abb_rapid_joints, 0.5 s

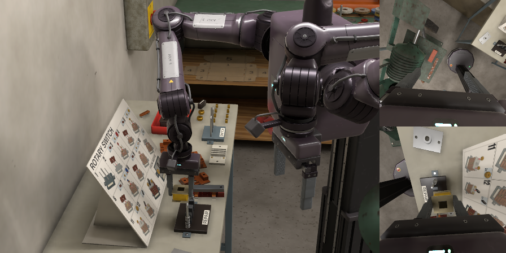R joints 93 32 -122 113 -61 -9 -79, 379 -124 113, 1 0 -100, 92 -40 1, 48. L joints 28 139 -9 131 -76 48 121, 285 386 446, 0 0 -100, 0 -100 0, 110. Torso joints 880. Base. Camera 713 1215 1068, -23 -85 -47, -96 27 -2
T_ROB_R: MoveAbsJ [93.4,32.4,-121.6,113.1,-61.1,-9.0,-78.8], vmax, fine, tool0;
T_ROB_R: g_MoveTo 47.8;
T_ROB_L: MoveAbsJ [28.2,138.6,-9.4,131.4,-76.1,47.9,120.9], vmax, fine, tool0;
T_ROB_L: g_MoveTo 110.0;
Set_torso [880.2];
Set_base [0.0,0.0,0.0];

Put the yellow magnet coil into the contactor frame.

T_ROB_R: MoveAbsJ [88.6,31.9,-124.0,113.4,-57.9,-14.5,-78.8], vmax, fine, tool0;
T_ROB_R: g_MoveTo 41.8;
T_ROB_L: MoveAbsJ [28.2,138.6,-9.4,131.5,-76.1,47.9,121.0], vmax, fine, tool0;
Set_base [-0.1,-0.1,0.0];
